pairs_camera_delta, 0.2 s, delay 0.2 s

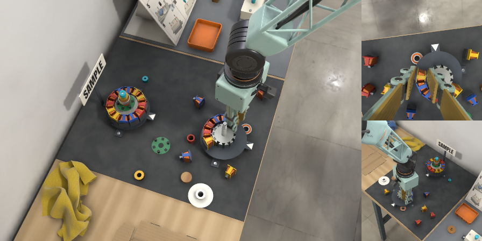R 157 -4 1180, 5 45 89, -57 75 -35, 31. Camera 1131, -5 -45 -89

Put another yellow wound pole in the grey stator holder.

position x=+0 y=-4 z=-7 grip=-2
